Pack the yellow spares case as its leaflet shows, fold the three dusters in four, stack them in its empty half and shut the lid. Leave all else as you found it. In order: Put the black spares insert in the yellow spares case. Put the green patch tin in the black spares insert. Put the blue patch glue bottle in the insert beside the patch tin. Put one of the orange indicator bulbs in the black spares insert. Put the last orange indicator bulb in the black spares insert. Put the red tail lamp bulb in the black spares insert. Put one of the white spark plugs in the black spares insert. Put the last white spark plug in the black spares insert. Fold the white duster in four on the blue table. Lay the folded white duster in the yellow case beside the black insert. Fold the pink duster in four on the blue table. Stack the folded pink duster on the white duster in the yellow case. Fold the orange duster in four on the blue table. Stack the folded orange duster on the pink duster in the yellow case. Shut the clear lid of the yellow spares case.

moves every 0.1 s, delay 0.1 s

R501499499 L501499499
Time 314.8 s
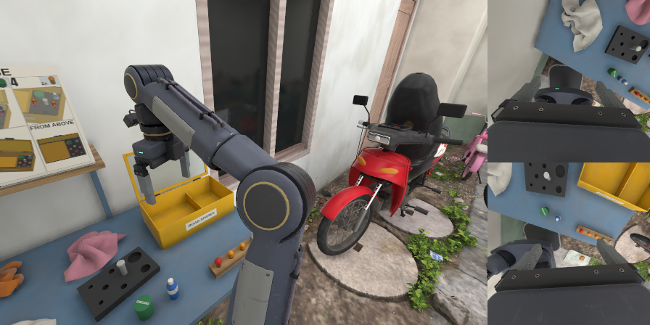C528 R454567351500600499540501592110e509540306 L389573274500600500540500592110e425545211 E433527

E510500
E534501
R500499498 L500500498 E567502
E598503
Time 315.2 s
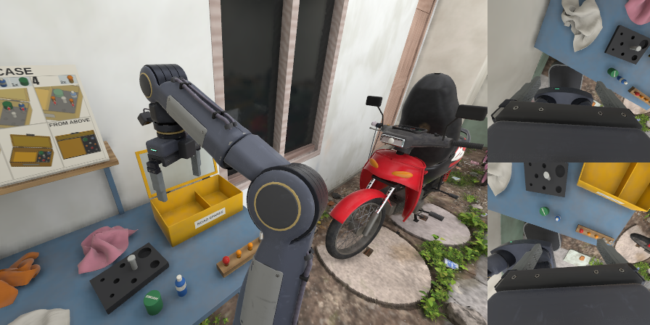C528 R470567355500600499551501586110e519540303 L396573287500600500551500586110e424545221 E441527

E618504
E624504
E613504
E585503
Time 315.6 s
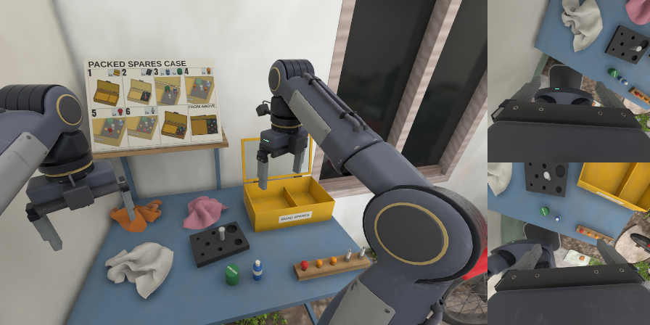C529 R537566352499600499587501550110e555539282 L440573329500600500587500549110e431544257 E470528

E549501
hold
hold
hold
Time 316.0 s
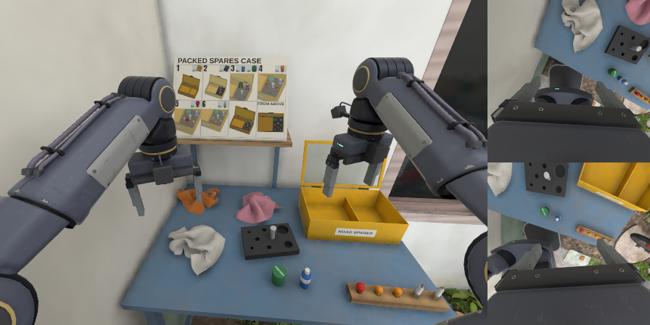C529 R558566343499600500594501534110e564539272 L458573337500600500594500534110e437544268 E480529

hold
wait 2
B500499498
B500491489
B501479475
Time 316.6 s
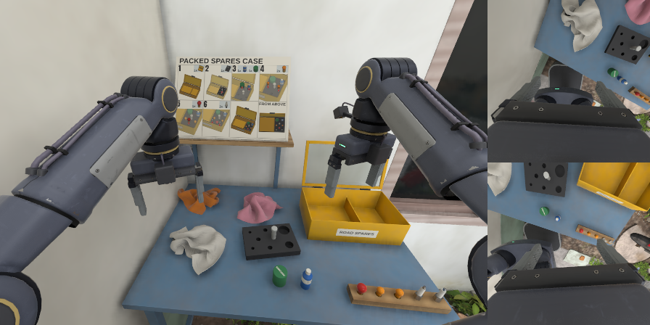C529 R558566343500600500594500534110e565539272 L458573337500600500594500534110e439544268 E480529

B501467459
B501457447
B500450439
B500445432
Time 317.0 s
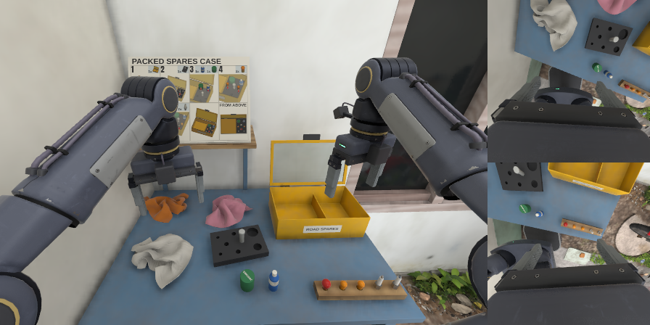C529 R558566343500600500594500534110e564539272 L458573337500600500594500534110e438544268 E480529

B500444430
B500445433
B500451440
B500462452
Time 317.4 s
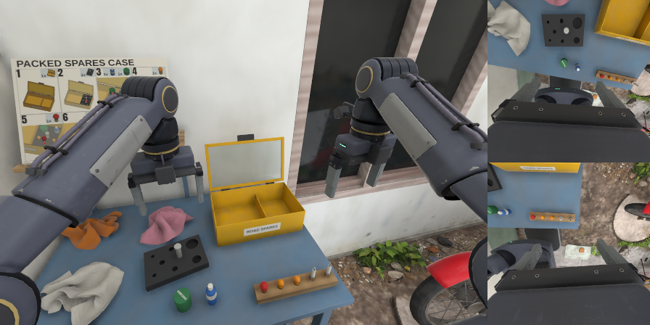C529 R558566343499600499594501534110e563539271 L458573337500600500594501534110e437544267 E480529

B501472465
B501484480
hold
hold
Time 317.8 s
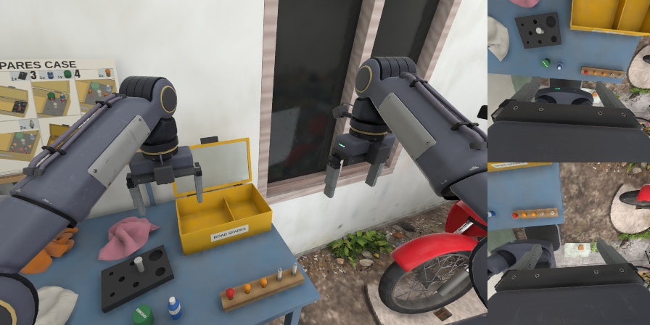C529 R557566343499600500594501534110e563539271 L458573337500600500594500534110e437544267 E480529

hold
hold
R501500499 L501499499 E501501
E516511
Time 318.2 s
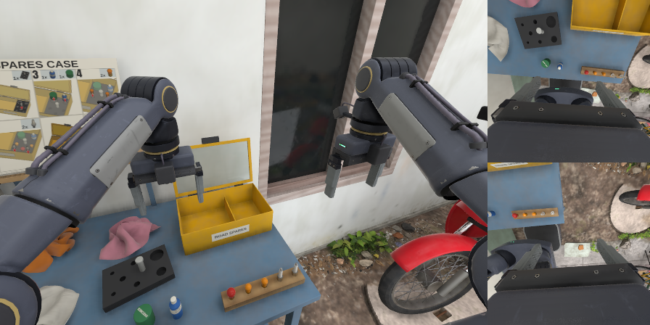C529 R558566343499600499594501534110e564539272 L458573337500600500594500534110e438544268 E480529

E543527
E568543
L499500499 E575547
E560538
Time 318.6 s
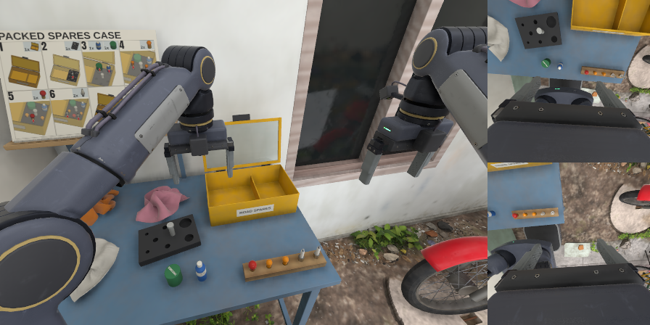C538 R583563327499600500599501512110e573536257 L485569345500600500599500511110e449540282 E493537

hold
hold
hold
hold
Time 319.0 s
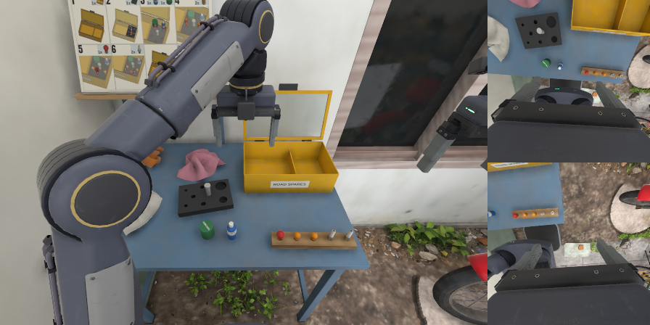C542 R595561317499600500600501500110e576534248 L499567346500600500600500499110e456539288 E500541

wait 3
R499496499 L499497499
R499490499e500491501 L499491499e500491500
R499483499e500482500 L499483498e499482500
R499477498e500479501 L499476498e500479500
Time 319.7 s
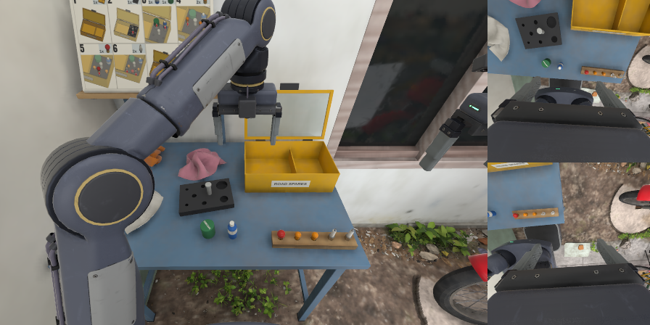C542 R595560317499600500600501500110e576533248 L499567346500600500600500499110e456537288 E500541

R499474499e501480503 L499474499e503481502
R499476499e500480502 L499476499e502481502
R499479499e500480501 L499479499e501480500
R499480499e500480500 L499480499e500480500
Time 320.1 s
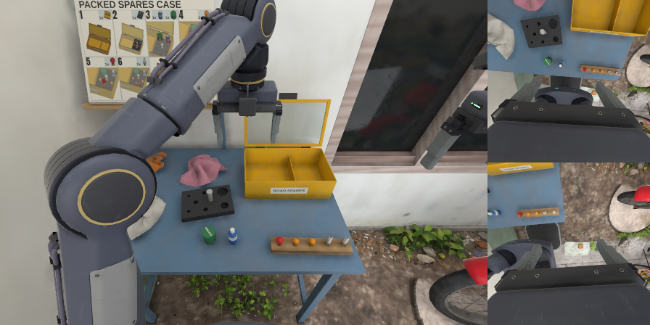C542 R595559317499600500600501500110e576533249 L499566346500600500600500499110e457538289 E500541

R499479499e500480500 L499480499e500480500
R499480499e500479500 L499481499e499479500
R499486499e499480497 L499486499e497479499
R499493498
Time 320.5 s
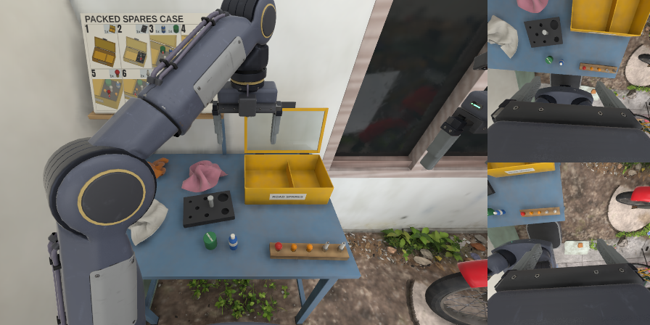C542 R595560318499600500600501500110e576533249 L499566346500600500600500499110e456538288 E500541

R498498498
hold
L499498499
hold
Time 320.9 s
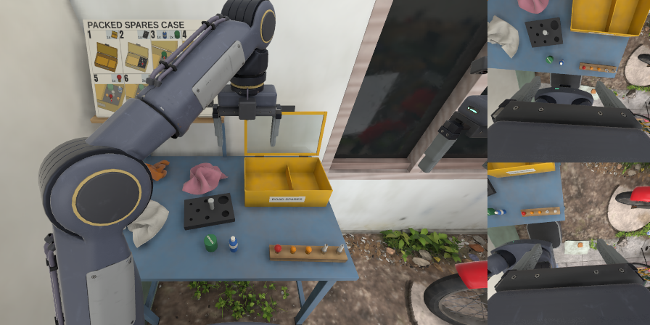C542 R595561317499600500600501500110e576534248 L499567346500600500600500499110e456539288 E500541

R499499500 L498499498
R496504505 L491502497
R492510511500499500496 L482505497
R487515517 L472507497
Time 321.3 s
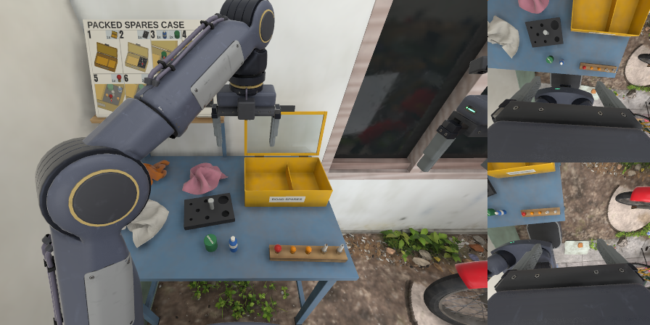C542 R594562319499600500600501500110e576534250 L497568346500600500600500499110e452537287 E500541

R484520522500499500494 L466509496
R483522525500498500500 L463510495
R484522526501498500497 L462510495
R484523526 L462510495
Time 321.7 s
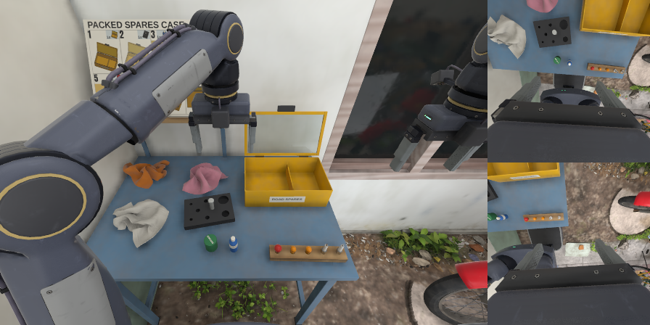C542 R588572330499600499600501502101e577535256 L483573345500600500600500499110e441535280 E500541

R484523526501499500500 L462511495
R484522525 L463511495500499500500
R484522525500499500495 L464510495
R484522525500498500500 L464510496
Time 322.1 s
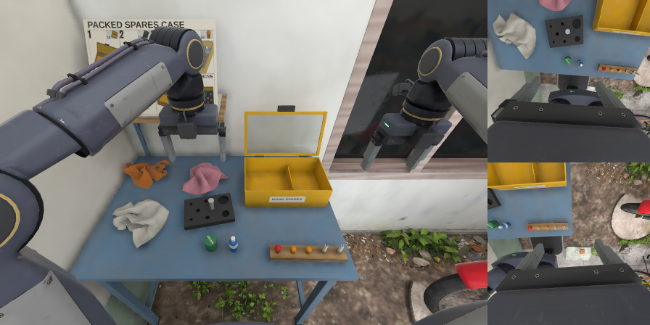C542 R581582341499600500600501503096e578536266 L466578343500600500600500500110e432533273 E500541

R485521525501498499500 L463510496
R485522525 L463510495
R484522525501499500495 L463510495
R485522525500498500500 L464510495
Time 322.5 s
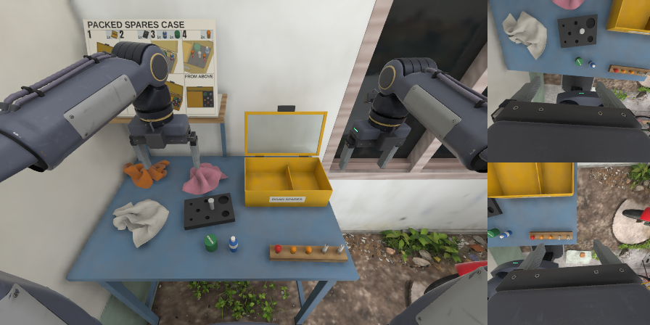C542 R575593353500600500600500506091e578539276 L450583342500600500600500500110e425533267 E500541

R485522525 L464510495
R485522525501499500500 L464511496
R485522526501499500495 L463511495
R485523526501498500500 L463511495
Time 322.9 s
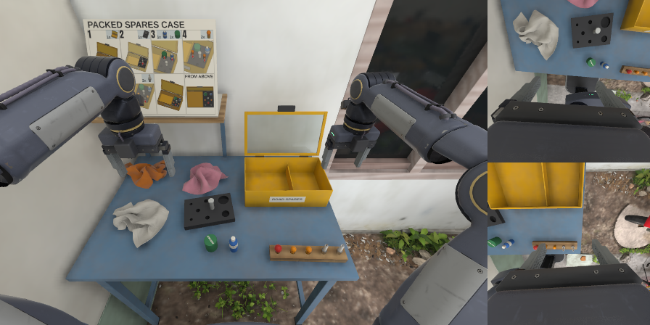C542 R568603365500600500600500508086e576544288 L434588340500600500600500500110e422534262 E500541

R485523526 L464510495
R485522525500499500500 L465510495
R485521523500499500496 L466510496
R489516518 L473507497
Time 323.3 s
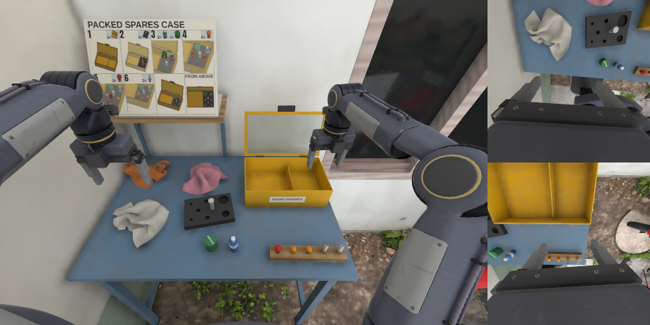C542 R561613377500600499600500510082e572551301 L418593338500600500600500500110e420534260 E500541

R493510511501499500500 L483504497
R497504505 L492501498
hold
hold
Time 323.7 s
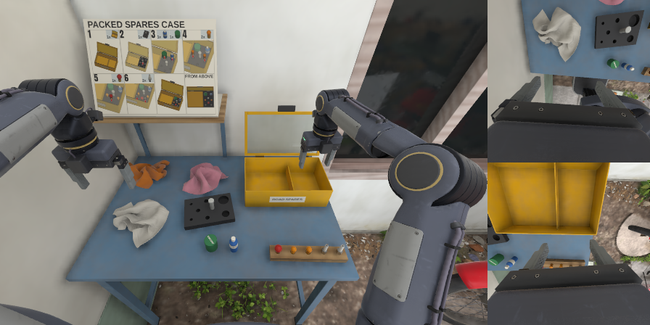C542 R559617381500600500599500511082e571553304 L411595338500600500600500500110e420534260 E500541

hold
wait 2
R501499498 L501499498
hold
hold
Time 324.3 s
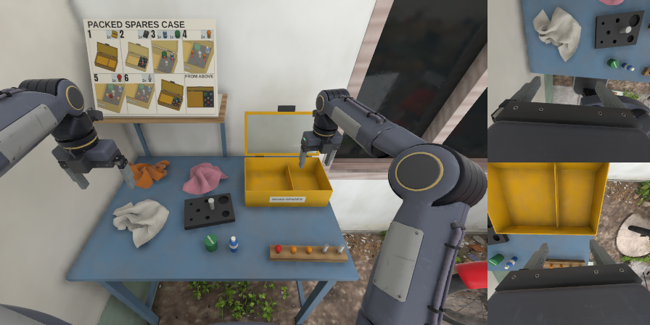C542 R559617381500600500599500511082e571553304 L412595338500600500600500500110e420534260 E500541

hold
R492500498
R483502496500499500495
R474504495
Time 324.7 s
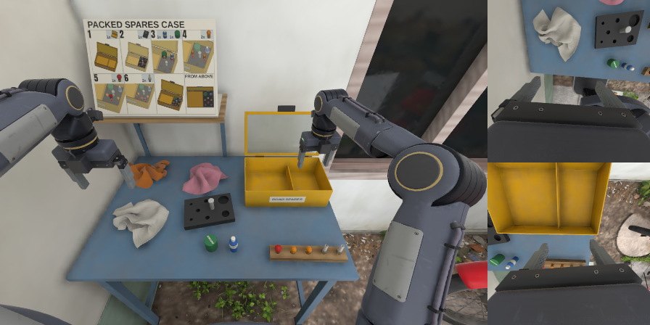C542 R555618381500600500599500511082e570553303 L412595338500600500600500500110e419534260 E500541

R467505495500499500491
R464505495
R464505495500498501488
R464505495
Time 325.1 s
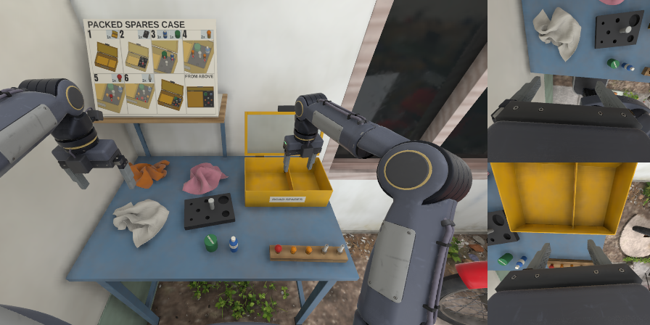C542 R540620379500600500599500513070e565552305 L412595338500600500600500500110e420534260 E500541

R465505495500499500496
R464505494500499500500
R464505494500498500496
R465505495
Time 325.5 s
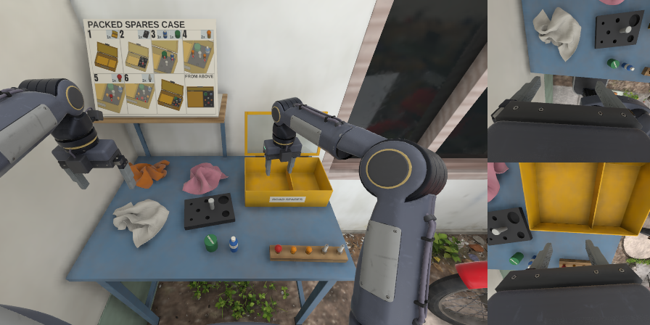C542 R524623377500600500599500515062e558553307 L412595338500600500600500500110e420534260 E500541

R464506495501499500497
R465505495501498501500
R464505495500498501496
R465505495500499500500
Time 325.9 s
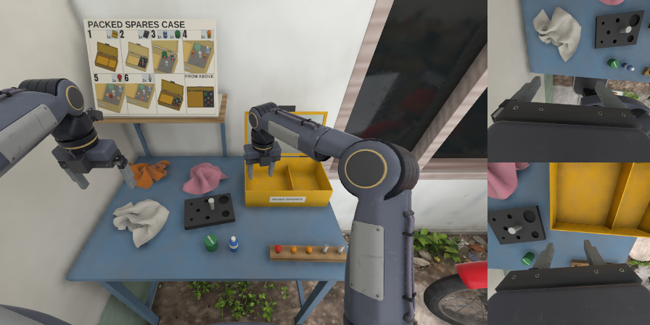C542 R508625375500600500598500518055e549554310 L412595338500600500600500500110e420534260 E500541

R466506495500499500500
R466508495
R466511495500499500496
R467512495
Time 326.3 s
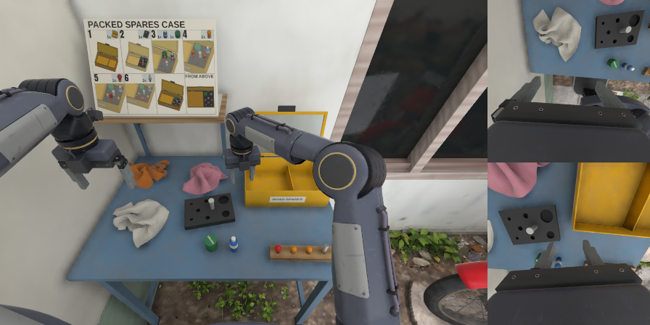C542 R493629374501600500598499519051e540558312 L412595338500600500600500500110e420534260 E500541

R467513494500499501500
R467512494501499501500
R467512494501499500496
R467512495500499500500
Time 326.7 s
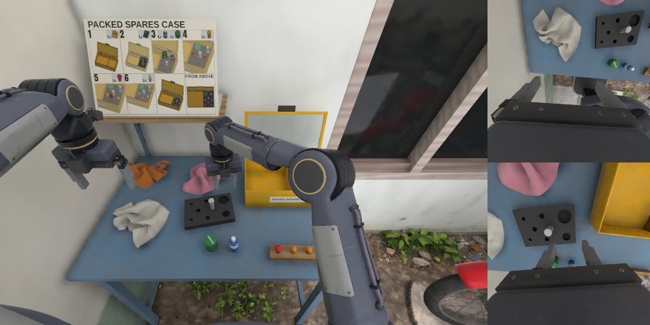C542 R478635372501600500598499520047e530562314 L412595338500600500600500500110e420534260 E500541

R468512495
R476509496500499501500
R485505497
R493502498
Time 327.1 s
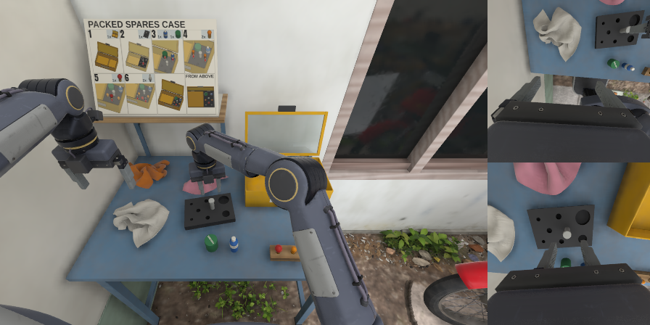C542 R467639370500600500598500521047e522568315 L412595338500600500600500500110e420534260 E500541

hold
hold
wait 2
R501502499500500500497
R502507500500500500496
